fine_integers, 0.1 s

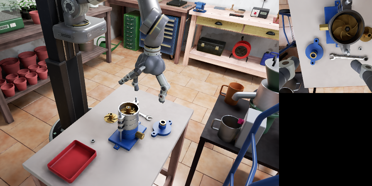R 654 -303 236, 1 0 -100, -98 20 -1, 104, tips 0 -65 176, 30 125 157, 0 62 178, -30 122 159. Camera 889 -948 713, -32 75 -58, 90 42 5
65383,-30270,23573,-19790,24324,-111,10434,0,-6515,17599,3034,12489,15686,0,6249,17840,-3034,12232,15916

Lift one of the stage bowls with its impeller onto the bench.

61735,-33293,22896,-20464,23862,13,10518,0,-6565,17593,3034,12484,15697,0,6292,17837,-3034,12492,15668
